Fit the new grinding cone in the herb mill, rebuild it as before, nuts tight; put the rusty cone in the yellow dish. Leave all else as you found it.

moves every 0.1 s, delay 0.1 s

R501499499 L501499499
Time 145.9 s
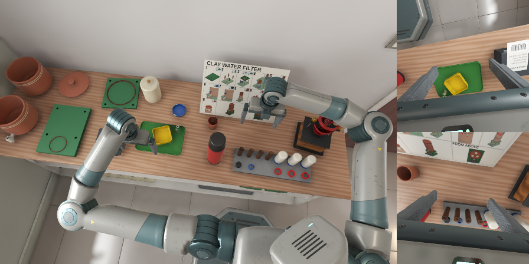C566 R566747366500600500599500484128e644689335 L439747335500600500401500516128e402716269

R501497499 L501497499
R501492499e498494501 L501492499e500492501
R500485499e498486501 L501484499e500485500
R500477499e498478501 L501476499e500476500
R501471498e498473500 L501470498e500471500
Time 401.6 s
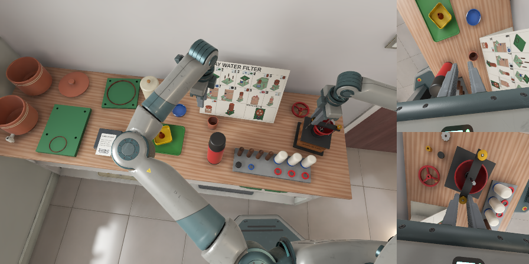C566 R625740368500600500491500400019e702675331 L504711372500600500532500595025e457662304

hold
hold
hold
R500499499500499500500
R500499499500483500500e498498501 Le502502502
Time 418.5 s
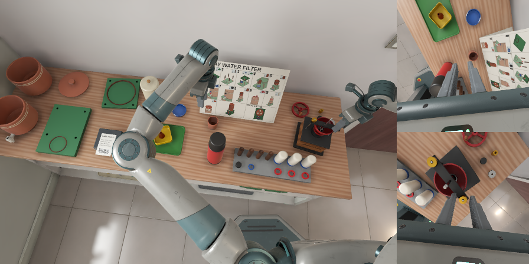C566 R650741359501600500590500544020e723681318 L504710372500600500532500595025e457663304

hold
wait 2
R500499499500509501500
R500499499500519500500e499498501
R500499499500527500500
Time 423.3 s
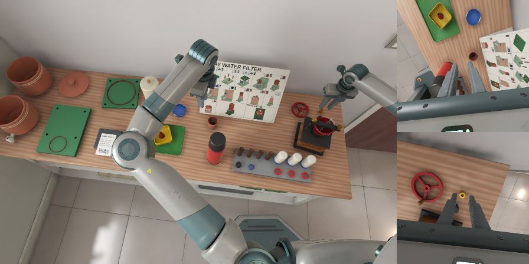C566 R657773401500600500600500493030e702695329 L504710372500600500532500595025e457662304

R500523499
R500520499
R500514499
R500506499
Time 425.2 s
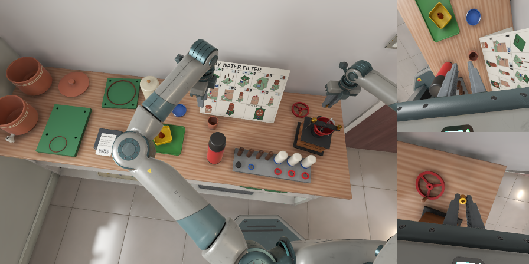C566 R657763402500600501600500495016e704690329 L504711372500600500532500595025e457662303

R494415489499464500500
R488421476500456500500e504460498
R481431463500453500500e508464494
R473452446499452500500
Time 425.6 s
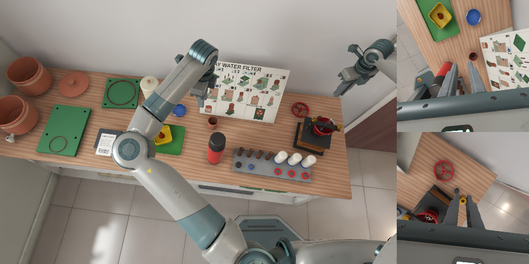C566 R654730396500600501592499540016e707672328 L504711372500600500532500595025e457663304

R466473435499452500500
R464491430498454500500
R466501434498459500500
R474509450498469501500
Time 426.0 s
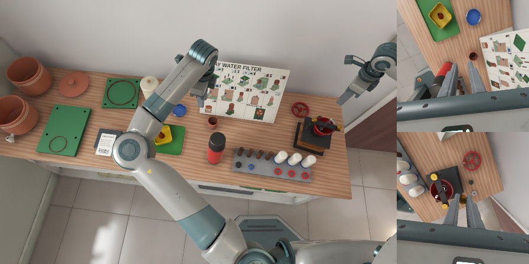C566 R643720374501600501554499584016e711669326 L504710372500600500532500595025e457663304

R484513468499479501500
R493511485
hold
R500501498499499500500
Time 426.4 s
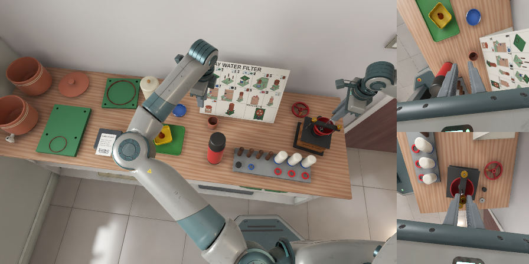C566 R638724364500600500533500594016e712672325 L504711372500600500532500595025e457663304

hold
R500499498500500500500
R500500499
R500502499
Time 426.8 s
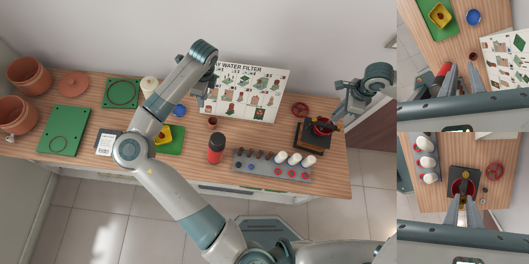C566 R637724363500600500532500595016e712672326 L504711372500600500532500595025e457663304

R500505499
R500507499
R501508499
R501508499
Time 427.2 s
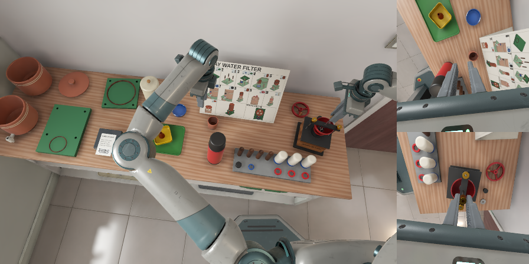C566 R637726364500600500532500595016e712673326 L504711372500600500532500595025e457663304

R501507499
R500505499
hold
hold
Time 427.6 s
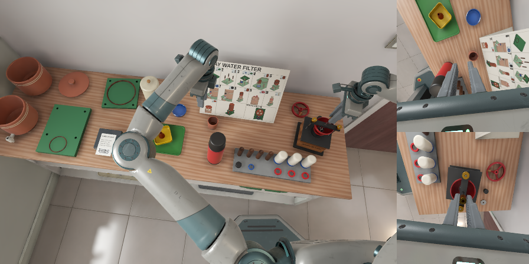C566 R637728364500600500532500595016e712675325 L504710372500600500532500595025e457663304

hold
R501501499
hold
R502501498
R503501498
R502501498e500497500
R501502499e500498500
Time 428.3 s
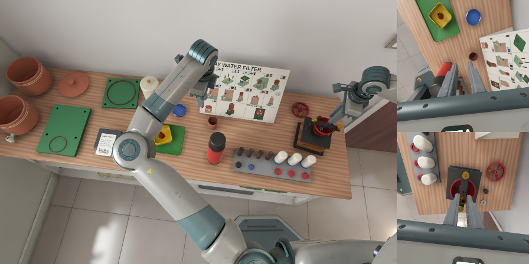C566 R637728364500600500532500595016e713674325 L504711372500600500532500595025e457663304

hold
hold
hold
hold
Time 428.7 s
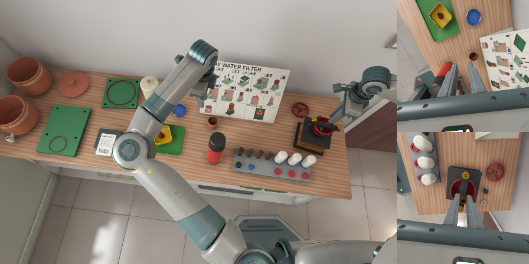C566 R637728364500600500532500595016e713674325 L504711372500600500532500595025e457663304

hold
R501501498
R500500498
hold
R499501498
R500501498
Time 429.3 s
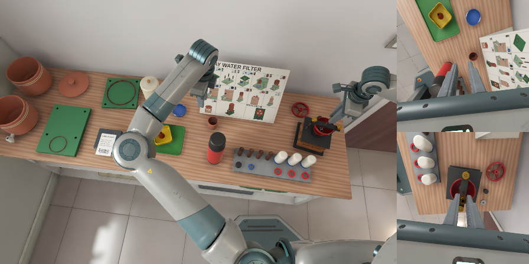C566 R637728364500600500532500595016e712673325 L504710372500600500532500595025e457663304

R501502499
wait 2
R502501499
hold
R503500499
R503501499
R502501499
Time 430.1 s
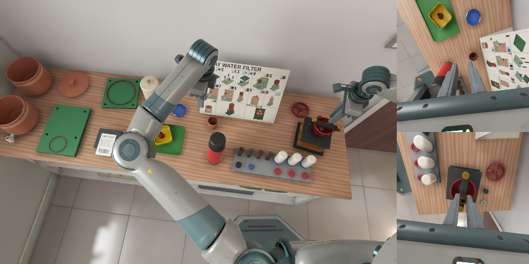C566 R637728364500600500532500595016e713674325 L504711372500600500532500595025e457663304

R501502498
hold
hold
R500501499
hold
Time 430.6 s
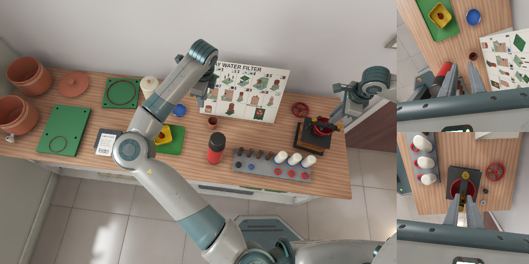C566 R637728364500600500532500595016e713674325 L504710372500600500532500595025e457663304

R499500499
R499501499
hold
R501501499
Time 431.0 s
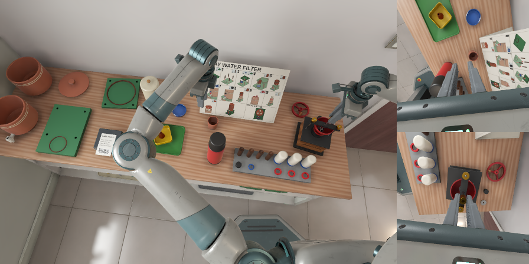C566 R637729364500600500532500595016e712674326 L504711372500600500532500595025e457663304

R502500498
hold
hold
R501506499
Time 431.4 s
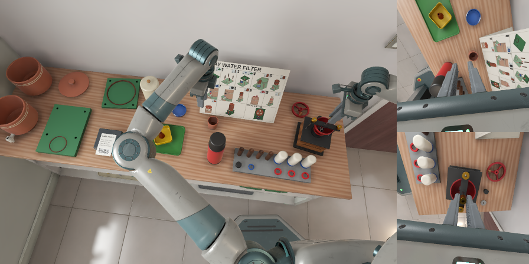C566 R637729364500600500532500595016e713674325 L504710372500600500532500595025e457663304

R501514499
R501523499
R501526499
R501522499
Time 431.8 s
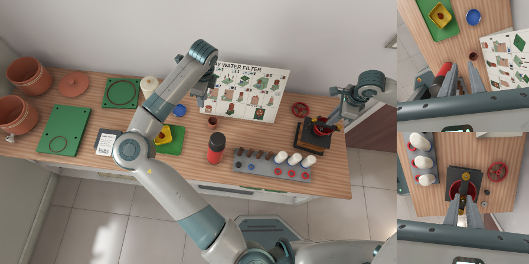C566 R637735364500600500532500595016e713677325 L504710372500600500532500595025e457663304

R501515498
R501507498
hold
hold
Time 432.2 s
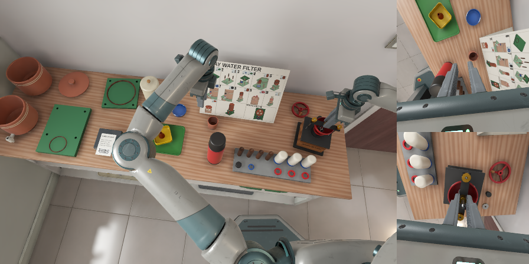C566 R637740364500600500532500595016e713680325 L504711372500600500532500595025e457663304

hold
R501500498500500500512
hold
R500500499
hold
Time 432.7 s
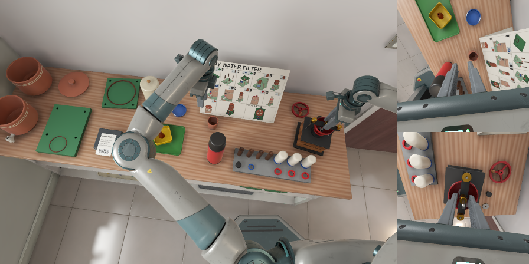C566 R638740363500600500532500595028e713680325 L504710372500600500532500595025e457663304

R500495499
R500488499
R500474499
R500458499
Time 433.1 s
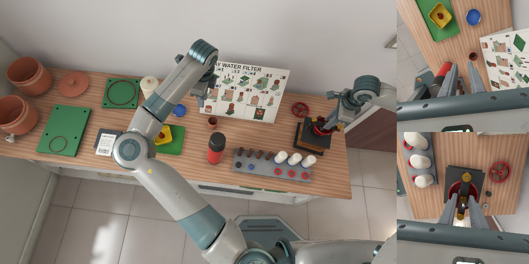C566 R637738363500600500532500595028e713679325 L504711372500600500532500595025e457663304

R510452506500498500500e500473499
R526456517500496500500
R544470529500494500518
R556485537500492500500
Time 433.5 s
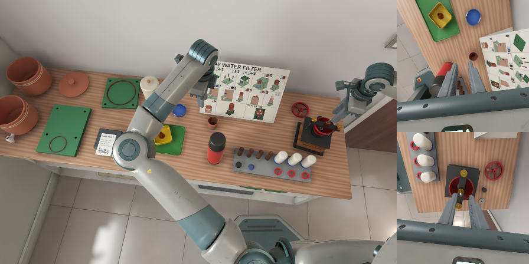C566 R642723367500600500529500596028e715670323 L504710372500600500532500595025e457663304

R559504539500491500500
R555524536500491500500
R544544529501491499500
R531561520501491499500e506527497
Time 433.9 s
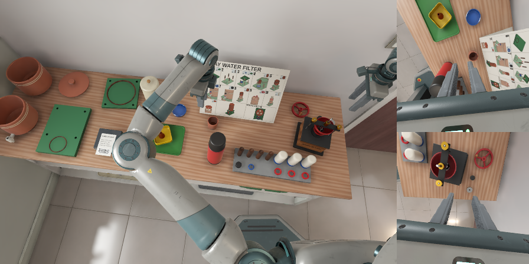C566 R662725381499600499519501598046e720675320 L504710372500600500532500595025e457663304

R519571512501492499500
R510576505501492500500
R504574502501494500500
R501569500501496500500
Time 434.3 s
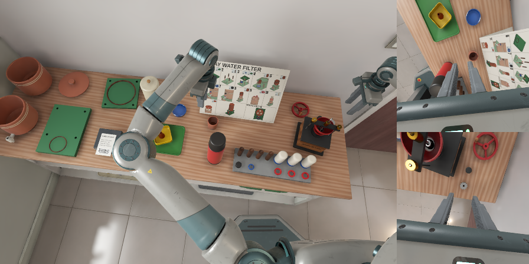C566 R669747386500600499510501600046e721683319 L504711372500600500532500595025e457663304

R500557499
R500541499
R500524499
hold
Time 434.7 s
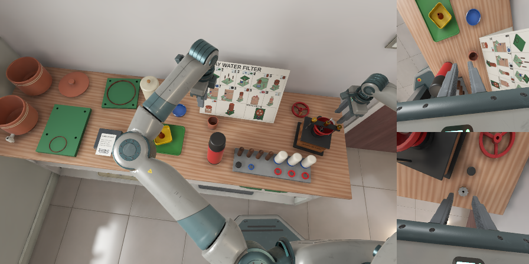C566 R669770386500600499506501600046e720695318 L504710372500600500532500595025e457663304

R500503499
hold
R500499499
hold
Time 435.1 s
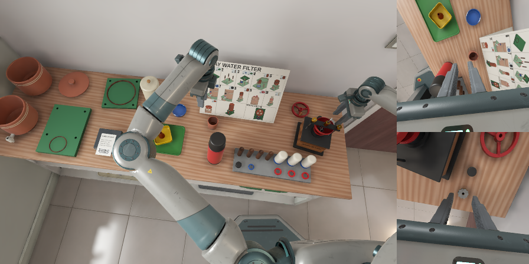C566 R669772386500600500506500600046e720696318 L504710372500600500532500595025e457663304

R500502499e497497503
R500508499e497500502
R500517499e495508502
R500525499e494515501
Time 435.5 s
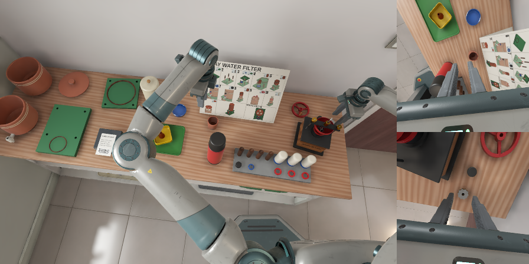C566 R669775386500600500506500600046e720696318 L504710372500600500532500595025e457663304

R500525499e494515501
R500520499e495512501
R500511499e496506502
hold
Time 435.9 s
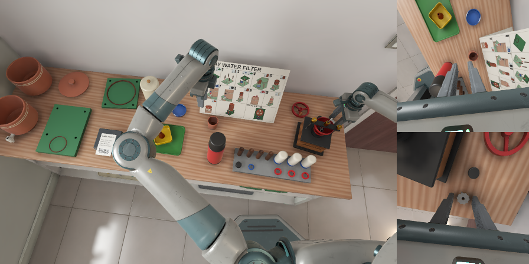C566 R669783386500600500506500600046e719700318 L504711372500600500532500595025e457663304

hold
hold
R500499499500500500460
R500499499500500500460
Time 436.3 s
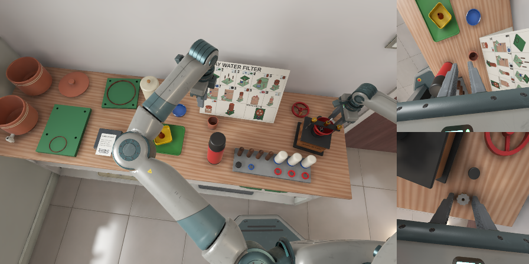C566 R669783386500600500506500600045e719700318 L504710372500600500532500595025e457663304

R500499499500500500460
R500499499500500500490
R500499499500500500490
R500499499500500500490
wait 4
R500491500
R500480500
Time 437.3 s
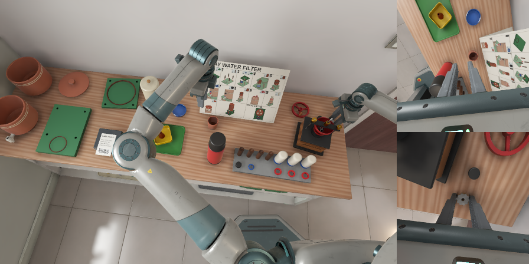C566 R669783386500600500506500600032e719700318 L504710372500600500532500595025e457663304

R500460500
R500443498
R500428499500501500500
R500421498500502500500e502462504
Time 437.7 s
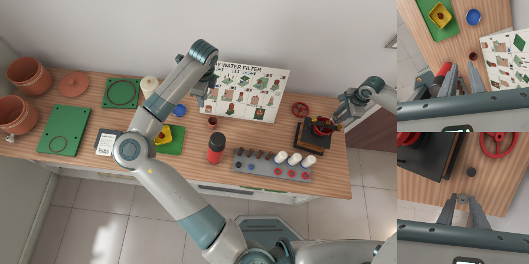C566 R669765386500600500507500600032e721692318 L504710372500600500532500595025e457663304

R498417497500504500500
R494417494500507500500
R485420488499509500500
R474427481499510500500
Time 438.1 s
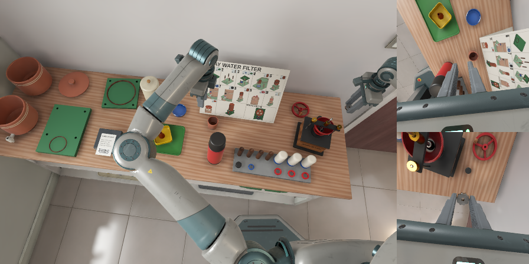C566 R666735384500600501514500599032e721678319 L504710372500600500532500595025e457663304

R458448470499510500500e485473510
R445470461500509500500
R440489457500509500500
R442500459499508500500
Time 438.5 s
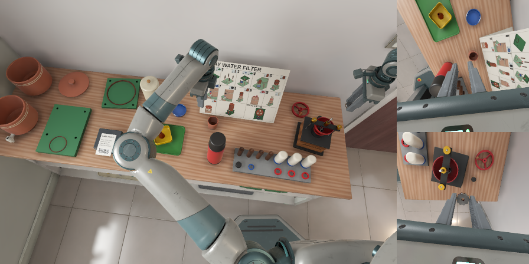C566 R649722372501600501526499597032e717670322 L504710372500600500532500595025e457663304

R458508469499507501500
R474513480499504501500
R489511490
hold
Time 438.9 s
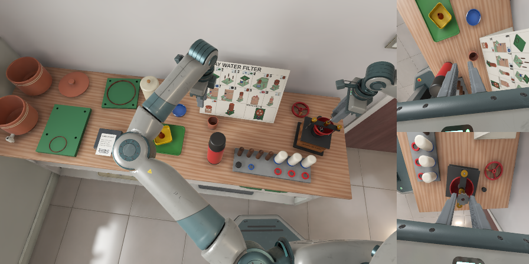C566 R638724364500600500532500595032e712671325 L504711372500600500532500595025e457663304

R499501498
hold
R500499499
R501500499
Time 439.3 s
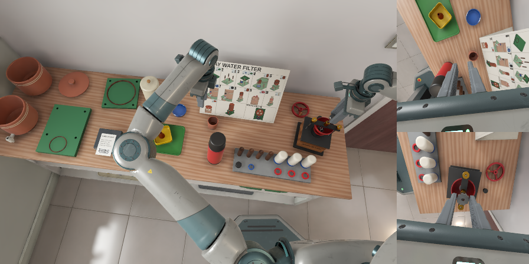C566 R637725363500600500532500595032e712672325 L504711372500600500532500595025e457663304

R501502499
R501505499
R500507499
R500508499
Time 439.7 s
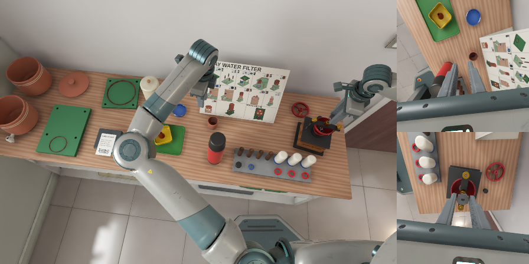C566 R637727364500600500532500595032e712673325 L504710372500600500532500595025e457663304

R500508499
R501507499
R501504499
R501502499
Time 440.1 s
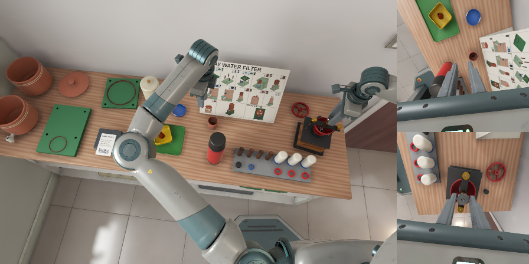C566 R637729364500600500532500595032e712675325 L504710372500600500532500595025e457663304

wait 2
R501501499
R502500500
hold
R503501500
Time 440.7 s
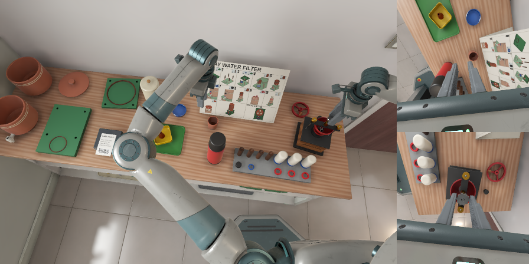C566 R637730364500600500532500595032e712675325 L504711372500600500532500595025e457664304

R501500499
R501500499
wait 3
R501507499
R501513499
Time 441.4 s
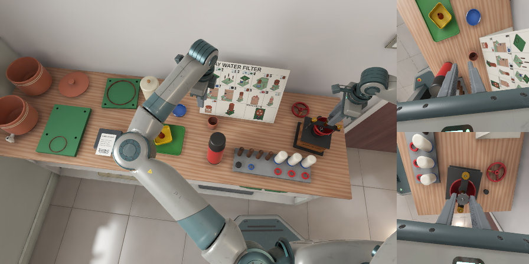C566 R637730364500600500532500595032e713675325 L504711372500600500532500595025e457663304

R501515499
R501512499
hold
hold
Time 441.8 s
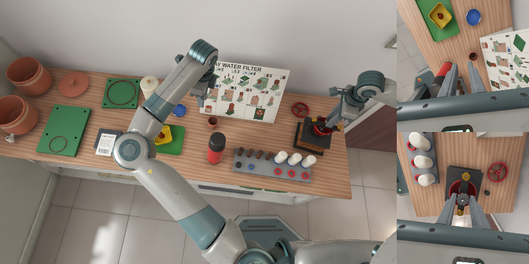C566 R637735364500600500532500595032e713678325 L504711372500600500532500595025e457663304

hold
R501500499500500500512
hold
R500498499
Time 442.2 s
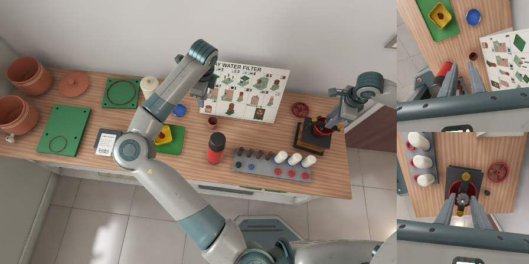C566 R638735364500600500532500595044e713678325 L504711372500600500532500595025e457663304

R500491499
R500481500500501500500
R499466505500506500500e494479503
R498456515500514500540
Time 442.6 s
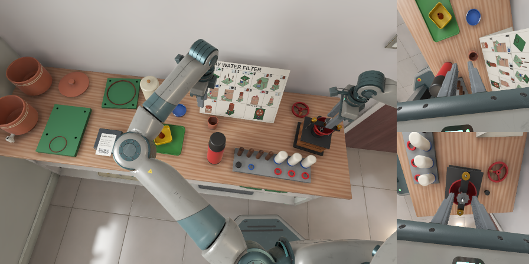C566 R638733364500600500532500595044e713677325 L504711372500600500532500595025e457663304

R495463538500529500540
R492480560500543500540
R491500575500552500517
R491514576501555499500
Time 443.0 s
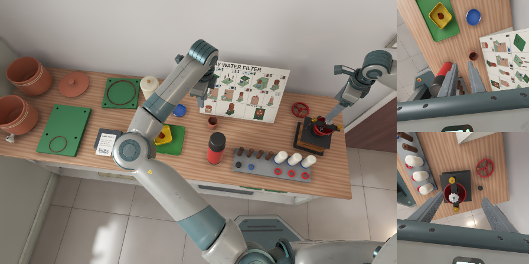C566 R636721375500600499559501581099e705669329 L504710372500600500532500595025e457663304

R493536563501556499500e455514519
R495556547501557499500e463525515
R498572530502557499500
R500580517502554499500
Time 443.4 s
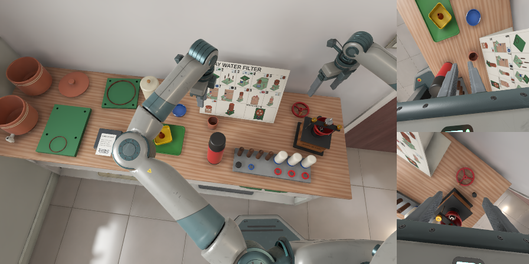C566 R632731399500600498597501524102e689673336 L504711372500600500532500595025e457663304

R501579507502541500500
R501573502502525500500
R500556499501511500500e495529498
R500538498e494520499
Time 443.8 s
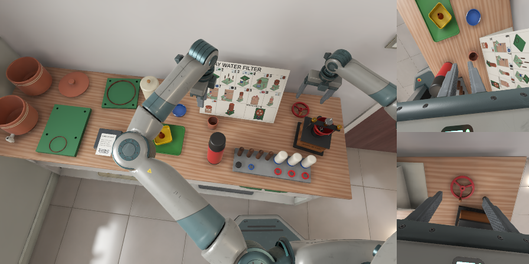C566 R632761404500600499595500469102e685691337 L504711372500600500532500595025e457663304

R501519499e495510500
hold
hold
hold
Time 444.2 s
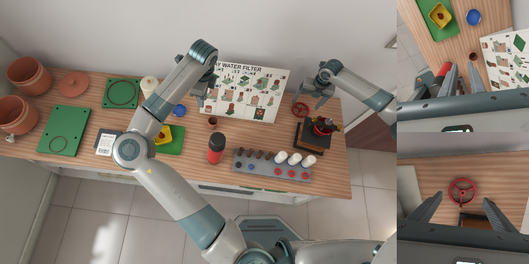C566 R632769404500600500595500468102e684693337 L504711372500600500532500595025e457663304

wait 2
R500507499
R500517500
R500528499
R501533499
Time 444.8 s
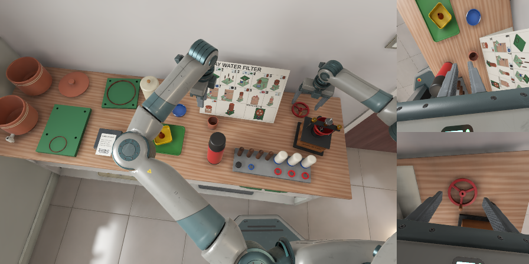C566 R632771404500600500595500468102e684694337 L504711372500600500532500595025e457663304

R501528499
R501519499
R500509499
hold
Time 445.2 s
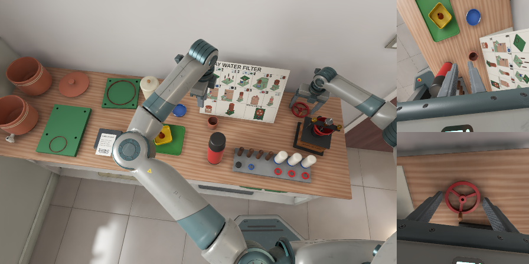C566 R632782404500600500595499468102e682701336 L504711372500600500532500595025e457663304

hold
hold
R501499499500500500460
R501499499500500500460
R501499499500500500460
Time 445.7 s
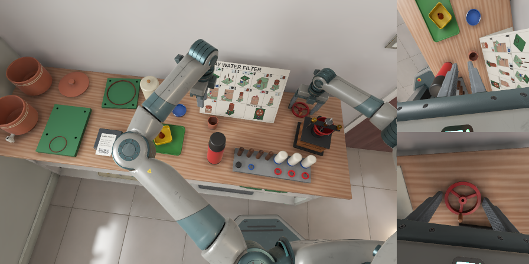C566 R632783404500600500595499468102e682701336 L504711372500600500532500595025e457663304

R501499499501500500490
R501499499501500500490
R501499499500500500490
hold
